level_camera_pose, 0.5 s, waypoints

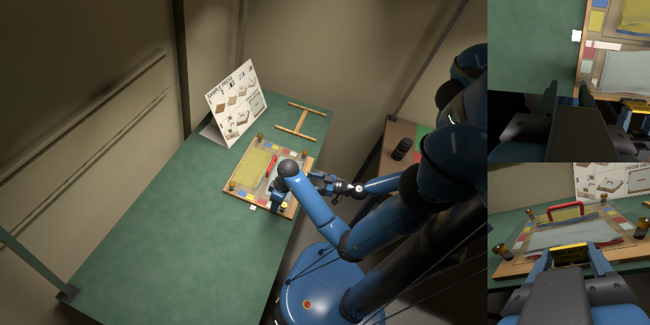R 384 1028 802, -89 26 38, 40 0 92, 69. L 223 982 637, 0 100 0, 47 0 88, 43. Base. Camera 1069, 7 75 65, 100 -9 0
R596757450411526538540500592069 L556745409500600500547500588043 B500500500

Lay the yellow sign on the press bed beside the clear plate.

R596757450411526538540500592090 L556746409
